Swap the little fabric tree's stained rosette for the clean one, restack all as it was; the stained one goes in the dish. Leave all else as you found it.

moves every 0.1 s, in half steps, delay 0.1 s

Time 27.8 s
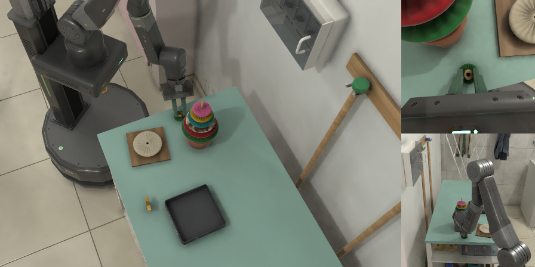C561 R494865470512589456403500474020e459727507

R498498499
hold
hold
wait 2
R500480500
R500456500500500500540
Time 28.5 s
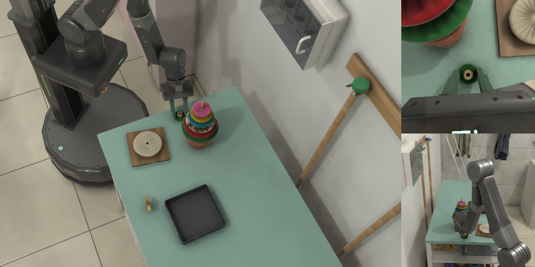C561 R494865470512589456403500474036e459727507

R498428499
R499410497
R501400498
R501398498500502500500
R502396496
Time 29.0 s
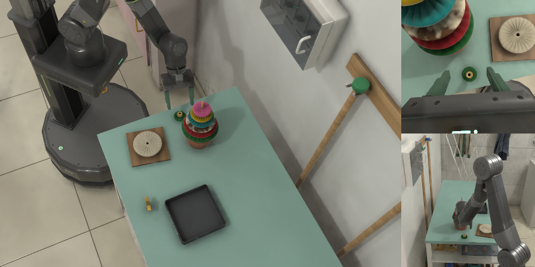C561 R494846469512589456404500474076e444717518

R503396493
R507398490
R511398486
R515400478
R521406470500504500500
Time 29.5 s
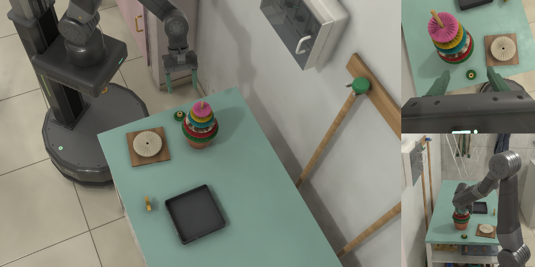C561 R496818467512589456403500474076e425709526

R529426459500506500500
R536450449499508502500
R547476436497508501500
R551496431498510499500
R541508442
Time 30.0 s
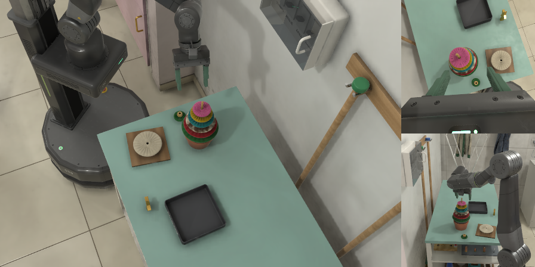C561 R505801455509589456402500479076e428710523

R528512460
R513506482
hold
hold
hold
